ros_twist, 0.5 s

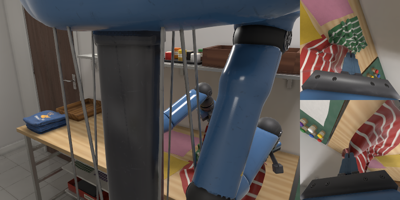R 351 -223 249, 63 8 -77, -59 69 -41, 2. L 572 34 249, 52 -5 -85, 63 -66 42, 2. Base. Camera -517 -304 724, 80 51 -30, 53 -85 -2

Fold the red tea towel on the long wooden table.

right_twist: {linear: {x: 0.072, y: -0.048, z: 0.071}, angular: {x: -0.36, y: -0.16, z: 0.35}}
right_gripper: {position: 0.001}
left_twist: {linear: {x: -0.027, y: 0.073, z: 0.071}, angular: {x: -0.27, y: -0.18, z: 0.41}}
left_gripper: {position: 0.004}
cmd_vel: {linear: {x: 0.000, y: 0.000}, angular: {z: 0.000}}
